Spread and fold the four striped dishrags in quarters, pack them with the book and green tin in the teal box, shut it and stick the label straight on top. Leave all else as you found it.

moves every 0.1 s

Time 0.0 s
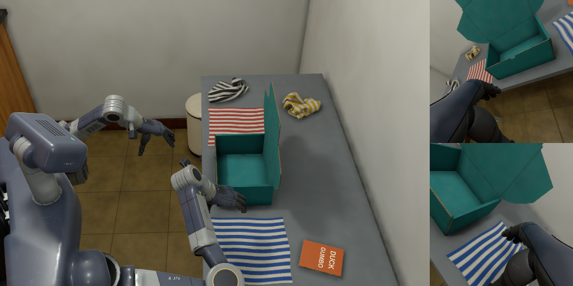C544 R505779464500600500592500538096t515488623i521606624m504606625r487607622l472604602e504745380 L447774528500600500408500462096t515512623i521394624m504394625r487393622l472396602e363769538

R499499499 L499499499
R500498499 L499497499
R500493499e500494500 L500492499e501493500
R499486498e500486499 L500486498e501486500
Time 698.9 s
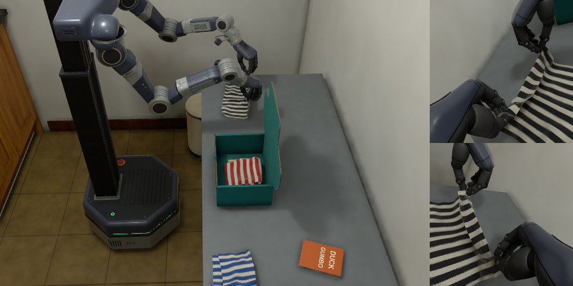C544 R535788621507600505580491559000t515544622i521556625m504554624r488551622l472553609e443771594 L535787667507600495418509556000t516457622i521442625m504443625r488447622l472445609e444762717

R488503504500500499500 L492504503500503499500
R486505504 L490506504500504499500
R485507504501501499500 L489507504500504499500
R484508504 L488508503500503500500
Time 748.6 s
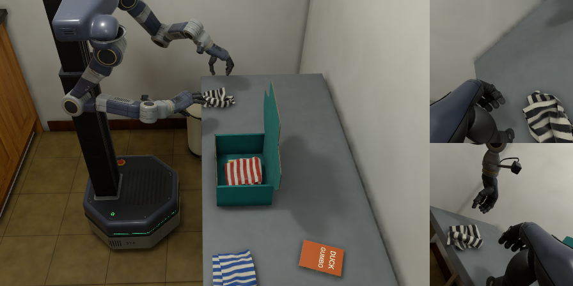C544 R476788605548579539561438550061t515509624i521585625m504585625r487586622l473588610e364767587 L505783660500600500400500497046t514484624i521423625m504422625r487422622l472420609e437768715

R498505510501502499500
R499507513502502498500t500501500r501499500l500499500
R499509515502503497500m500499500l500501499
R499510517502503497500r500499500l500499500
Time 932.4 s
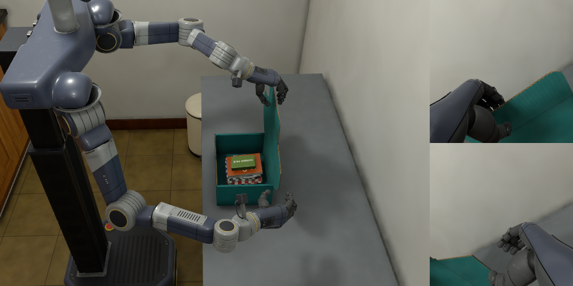C544 R546756460523526594597500476043t515518624i521577625m504576625r488577622l472579609e435752443 L547725533527596500404527497025t515473624i521433625m504432625r488432622l472430609e476701603

Lt500496500i500504500
Lt500496500i500504500m500505500r500505500l500505500
Lt500497500i500504500m500505500r500505500l500505500
Lt500497500i500504500m500505500r500505500l500505500
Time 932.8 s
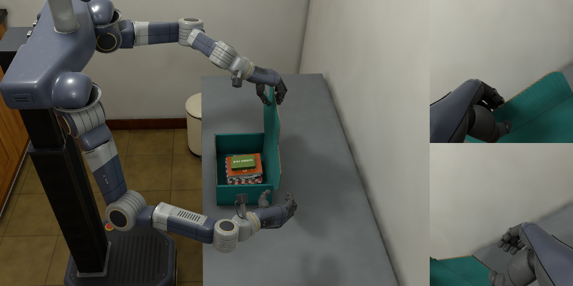C544 R546756460523526594597500476043t515518624i521577625m504576625r488577622l472579609e435752443 L547725533527596500404527497015t515468624i521438625m504438625r488438622l472437609e476701603

Lt500497500i500504500m500505500r500506500l500505500
Lt500497500i500504500m500505500r500506500l500505500
Lt500497500i500504500m500505500r500506500l500505500
Lt499496500i500505500m500505500r500505500l500506500
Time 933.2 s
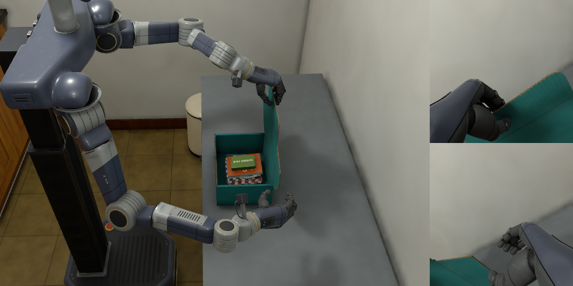C544 R546756460523526594597500476043t515518624i521577625m504576625r488577622l472579609e435752443 L547725533527596500404527497006t516465624i521443625m504444625r487446622l472443609e476701603

Lt499496500i500505500m500505500
Lt500501500i500505500r500501499l501501500
Lt500497499i500501500m500500499r500502499l501502499
Lt501492497i500502498m500500499
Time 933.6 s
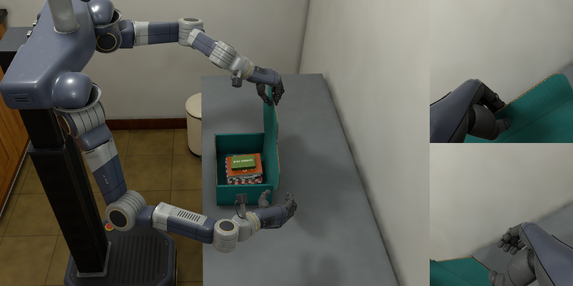C544 R546756460523526594597500476043t515518624i521577625m504576625r488577622l472579609e435752443 L547724533527596500404527498002t515465625i521448626m504448625r487448622l472446610e476700603

Lt501488496i499502498l500501500
Lt501489497m500501500
Li500503499m500502499r501502499l501502499
L498499501i500503499r501503499l501503499
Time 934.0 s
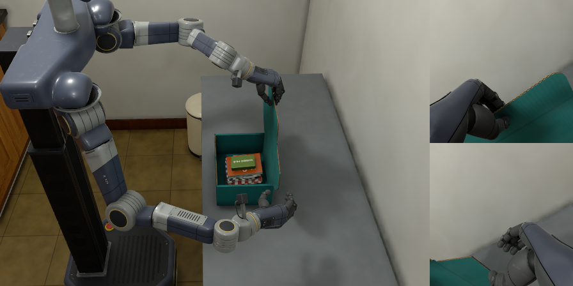C544 R546756460523526594597500476043t515518624i521577625m504576625r488577622l472579609e435752443 L547725533527596501404527498000t515463624i521448624m504448625r487448622l472445610e476701603

hold
Ll501502499
hold
hold
Ll501501500
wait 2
L499499501500499499500
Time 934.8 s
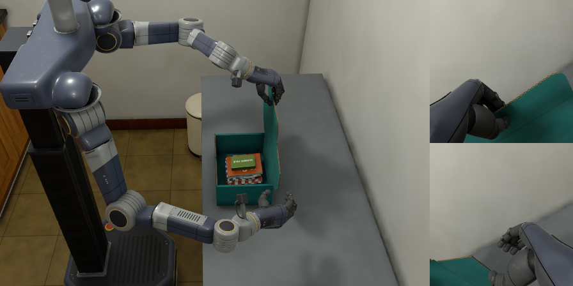C544 R546756460523526594597500476043t515518624i521577625m504576625r488577622l472579609e435752443 L547725533527596500404527498000t515463624i521448624m504448625r488448622l472445610e476701603

L498499501500499498500l500502499
L497500501500500496500
L497500501500500494500i500502499
L497500501500499493500
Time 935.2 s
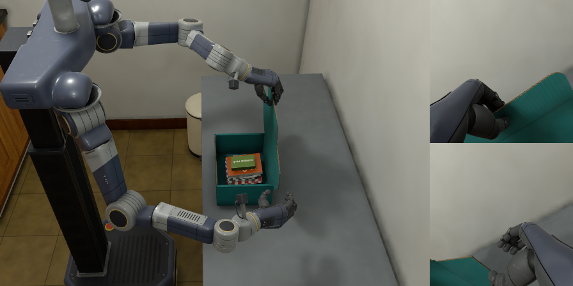C544 R546756460523526594597500476043t515518624i521577625m504576625r488577622l472579609e435752443 L546725533534594501406534498000t515463624i521448624m504448625r488448622l472445609e476702604

L496500501500499491500e498502504
L495500500500500490500l501502499
L495500501500500490500
L495501501500499490500
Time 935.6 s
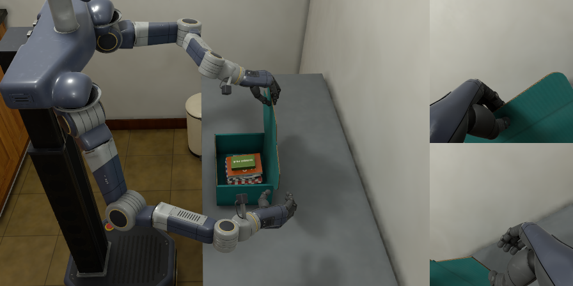C544 R546756460523526594597500476043t515518624i521577625m504576625r488577622l472579609e435752443 L545725533547588500412547498000t515463624i521448624m504448625r488448622l472444610e474704607

L495501500501499490500
L494501500501499490500
L494501500500499490500
L494502501500499490500
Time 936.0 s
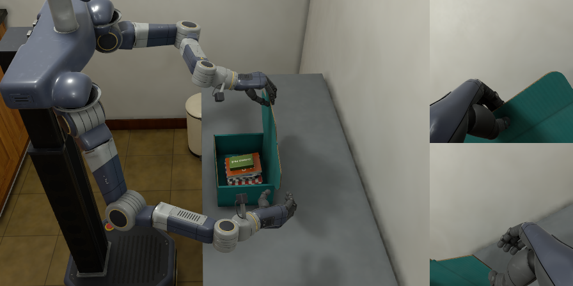C544 R546756460523526594597500476043t515518624i521577625m504576625r488577622l472579609e435752443 L544725533560580501420560498000t515463624i521447625m504448625r488448622l472443610e473707608

L494502501500499490500l502504499e497507502
L494503500500499490500e498506501
L494503500501499489500e498507500
L493504501501499490500
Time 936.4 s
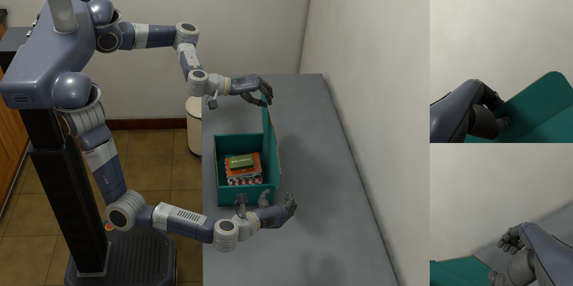C544 R546756460523526594597500476043t515518624i521577625m504576625r488577622l472579609e435752443 L541725533571570502430571499001t515463624i521447625m504448625r488448622l472442610e472710609

L494504501500499491500
L494505501500499491500
L495506501500499492500
L496506501500499493500
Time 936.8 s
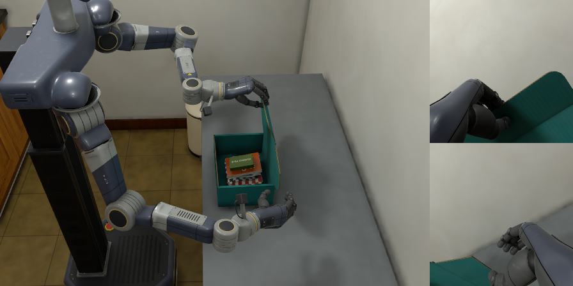C544 R546755460523526594597499476043t515518624i521577625m504576625r488577622l472579609e435752443 L539726532579561501439579499001t515463624i521447625m504448625r488448622l472442610e470713610

L497506501500498495500
L498505501500498496500
hold
hold
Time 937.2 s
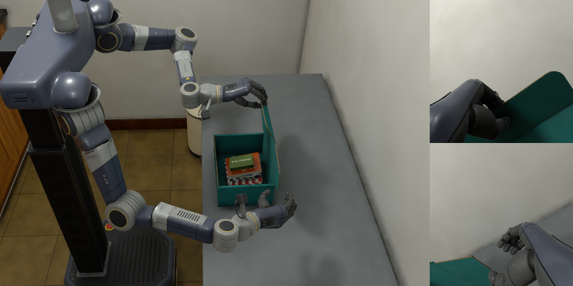C544 R546756460523526594597500476043t515518624i521577625m504576625r488577622l472579609e435752443 L538726532582557502443582499001t515463624i521447625m504448625r487448622l472442610e470715610

L500504501499499500500
hold
L500504502
L499505502
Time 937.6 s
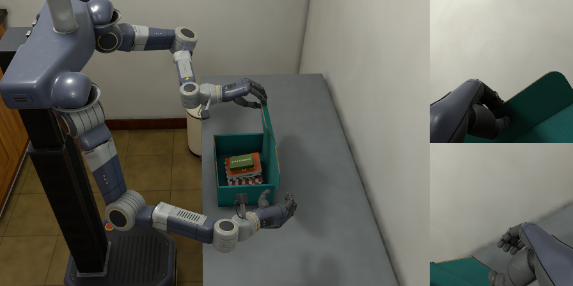C544 R546756460523526594597500476043t515518624i521577625m504576625r488577622l472579609e435752443 L538726532582557502443582499001t515463624i521447625m504448625r487447622l472442610e469715610

L499506502t500492497i500503499r500504498
L498507502499498499500
L498508502
L498509502499498499500
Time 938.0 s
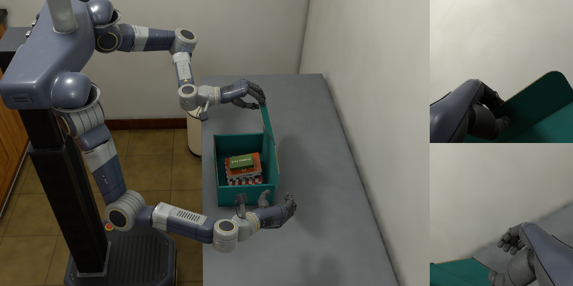C544 R546755460523526594597499476043t515518624i521577625m504576625r488577622l472579609e435752443 L536727532583556502444583498000t515462623i521447625m504447625r487447622l472442610e469716609

L498510503499498499500
L497510503499498499500e500503497
L498510503500498499500
L498510503500499499500
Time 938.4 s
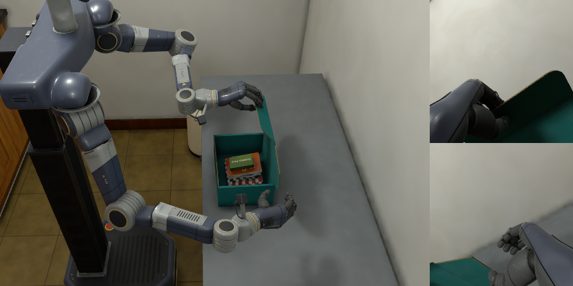C544 R546756460523526594597500476043t515518624i521577625m504576625r488577622l472579609e435752443 L535729532585553503447585498000t515461623i521446625m504447625r487447622l473444610e469717609

L498511503499499498500
L498510502499499498500
L498510502500499498500t500495499m501504498r501505498l499502499
L497510502500499497500
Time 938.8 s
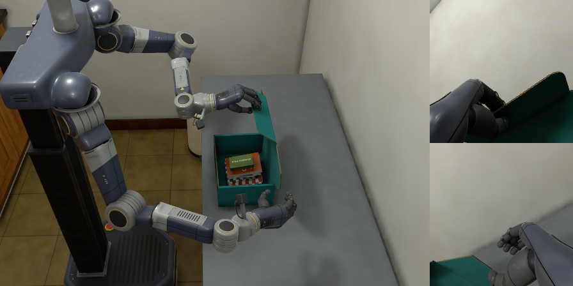C544 R546756460523526594597500476043t515518624i521577625m504576625r488577622l472579609e435752443 L533732532587549503451587498000t515461623i521447625m504447625r487447622l472446609e468719608

L497510502499499497500
L498509502500499497500
L499509502500499497500
L499510502500499497500
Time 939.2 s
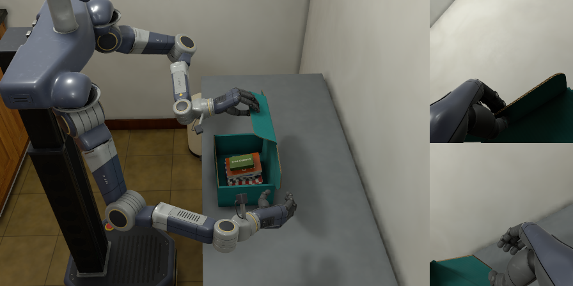C544 R546756460523526594597500476043t515518624i521577625m504576625r488577622l472579609e435752443 L532734532590544504456590498000t515461624i521447625m504447625r487447622l472446608e468721607

L499510502500500497500
L499509502500500496500
L499509502500499496500
L499509502500499497500
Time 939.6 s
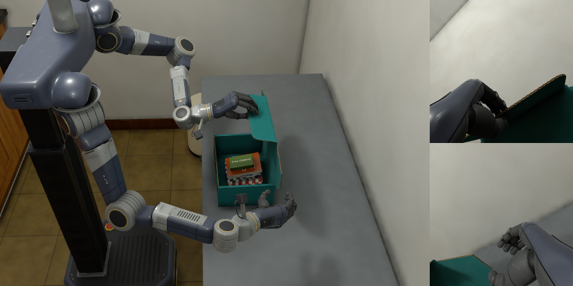C544 R546756460523526594597500476043t515518624i521577625m504576625r488577622l472579609e435752443 L532737532592538504462593498000t515461624i521447625m504447625r487448622l472447608e467723606

L499508502500499497500
L500506502500499498500
L500506503500500499500
L500505503500500499500
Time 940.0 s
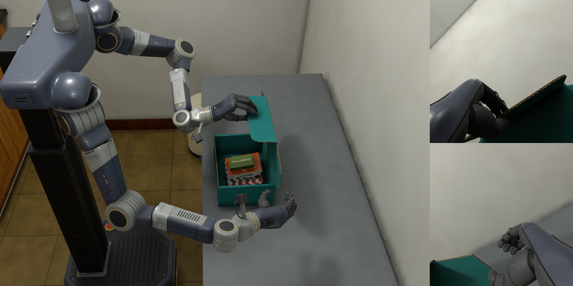C544 R546756460523526594597500476043t515518624i521577625m504576625r488577622l472579609e435752443 L531738532594534504466594498000t515462624i521447625m504447625r487448622l472447608e467725605

Lm500505498r501505498l501499501
hold
hold
L501503502t500496499i500502500m500503499r501503499
L500504502500499502500t500499500i500501500m500501500r500501500
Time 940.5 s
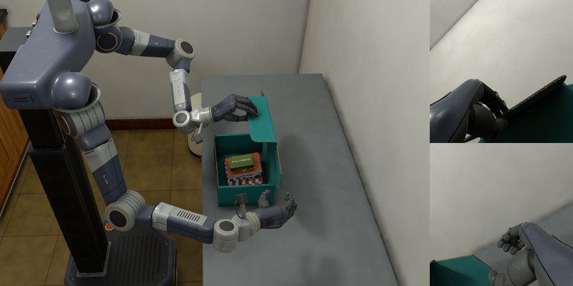C544 R546756460523526594597500476043t515518624i521577625m504576625r488577622l472579609e435752443 L531738532594534504466594498000t515462624i521447625m504447625r487448622l473445609e467725605

L500504503500499503500t500501500i500499500m500499500r500499500l499499500
L500505503499498503500t500499500l499500500e501499498
L499506502499498503500t500501500i500499500m500499500r500499499l500499500
L499507502500499504500t500500499i500501500m500501500r500501499
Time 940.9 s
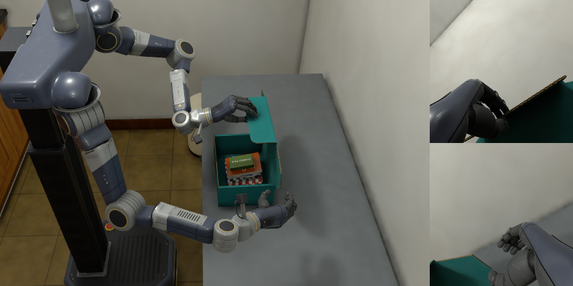C544 R546756460523526594597499476043t515518624i521577625m504576625r488577622l472579609e435752443 L531740532593537505464593497004t515463624i522444625m504444626r487445622l472445609e467725605

L499508503500499505500t500507499i500494499m500493499r500493499l500492500
L499508503500499505500t500504500i500496499m500495499r500491500l500494499
L498508502500499505500t500509501i499490499m501490499r500487500l500492500
L498508502500499505500t500504500i499493499r501492499l500493500
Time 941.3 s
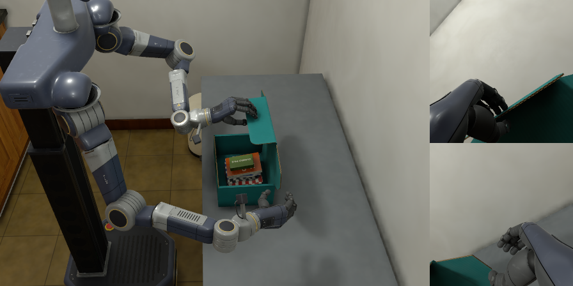C544 R546756460523526594597500476043t515518624i521577625m504576625r488577622l472579609e435752443 L530743532591542505458591497019t515469624i522436625m504435625r487436622l473438609e466726605

L499508502500499505500t500506500i499491499m500492499r501494499l500491500
L499508502500500505500t500504500i499494499m500494499r501497500l500493500
L499508502500500505500t500505500i499495500m500495499r500497501l500494500
L499508502500499505500t500505500i499496500m500496499r500497500l500495500
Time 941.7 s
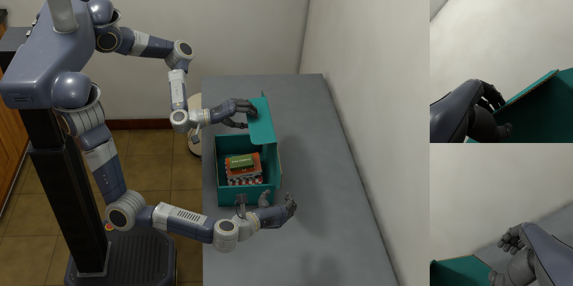C544 R546756460523526594597500476043t515518624i521577625m504576625r488577622l472579609e435752443 L529745532588548505453588497036t515475624i520425624m504425624r487428622l473428609e465727605

L500508502499499505500m500498500r500498500
L500508502499500505500t500504500i500498500m500499500r500498500l500496500
L499507502500500505500r500499500
L499507502500500505500t500504501i501499501m499501501r500498500l500497500
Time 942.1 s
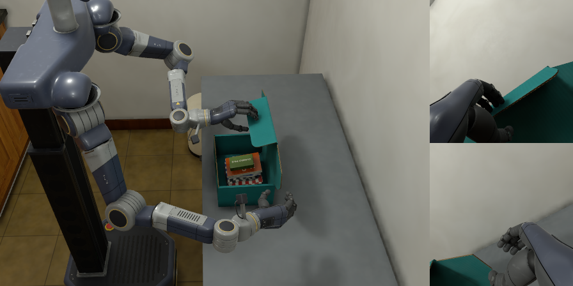C544 R546756460523526594597500476043t515518624i521577625m504576625r488577622l472579609e435752443 L528748532585553505448585497045t515480624i520421624m505420624r487424622l473423609e465727606

L500507502500500506500i501500501
L501507502500499506500t500498500i501499501m499499501r500501500l499500500
L501507503499499505500t501492499i500503500m500502500
L501507502499500505500t500502500m500506500r500499500l500498500
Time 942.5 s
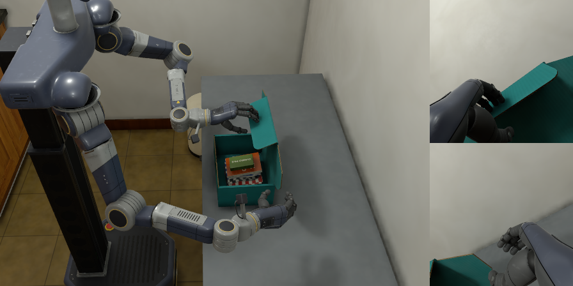C544 R546756460523526594597500476043t515518624i521577625m504576625r488577622l472579609e435752443 L528750532581558505442581496047t515479624i521419626m504416626r487424622l472422609e464728606

L502506502500500505500i500505500
L502506502500499505500i500504500m500509499e502498500
L502505502500499504500m500509499e502497500
L502505502500500504500m500508499
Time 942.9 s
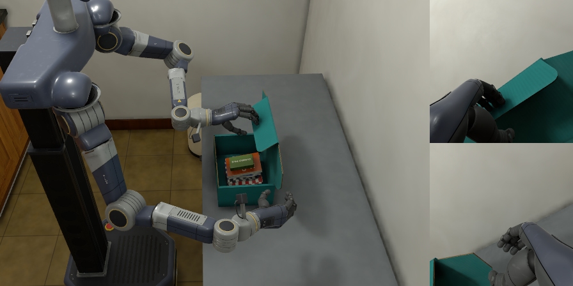C544 R546756460523526594597500476043t515518624i521577625m504576625r488577622l472579609e435752443 L529752532578562505438578496047t515484625i521423626m504421625r487422622l473420609e464727606

hold
L501503502500499503500i500499500
hold
L501502502500500501500
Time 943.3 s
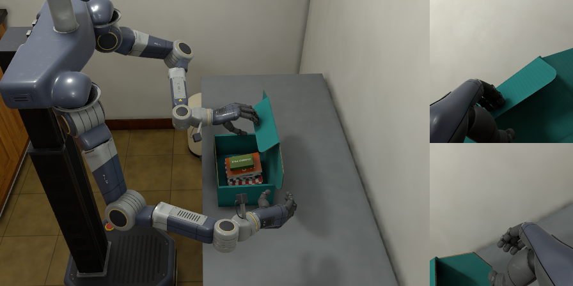C544 R546756460523526594597500476043t515518624i521577625m504576625r488577622l472579609e435752443 L529753532576564505436576495045t515484625i521423625m504425625r487422622l473420609e464727606

Lm500502500
Lm500501500
L500501502
L499500501m501500500
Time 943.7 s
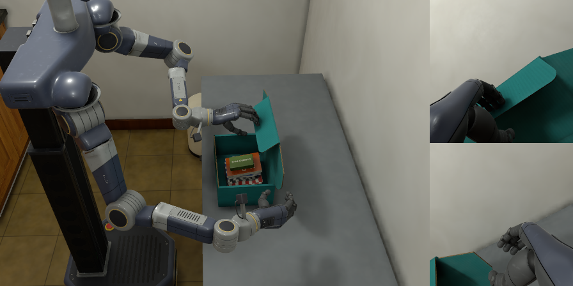C544 R546756460523526594597500476043t515518624i521577625m504576625r488577622l472579609e435752443 L529753532576564504436577496045t515484625i521423625m504424625r487422622l473420609e464727606

L497498501
L496495501
L495493501501500501500m500500501
L495492500
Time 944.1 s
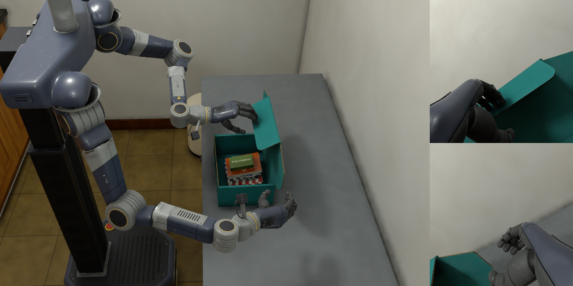C544 R546756460523526594597500476043t515518624i521577625m504576625r488577622l472579609e435752443 L527750532576565505435576496046t515484625i521423625m505423625r487422622l473420609e464727607

L495492500
L495492500
L495492501
L495491501
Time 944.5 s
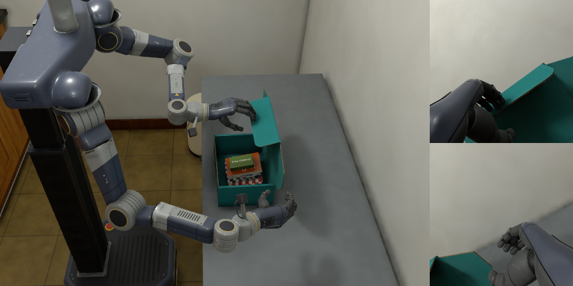C544 R546756460523526594597500476043t515518624i521577625m504576625r488577622l472579609e435752443 L525747532576565505435576496047t515484625i521423625m504422626r487422622l473420609e465726607

L496491501m499501499e503495501
L496493500
L497495500
hold
